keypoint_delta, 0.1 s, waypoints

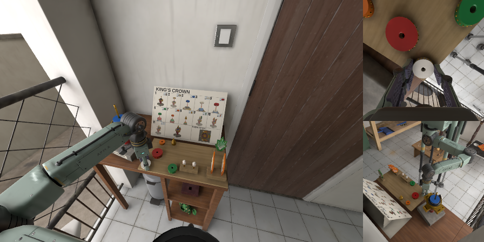R -173 537 365, 0 100 1, 42 1 -91, 46. Camera 568, 0 61 79, 100 0 0

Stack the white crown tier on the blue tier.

R500493501504500488496499508
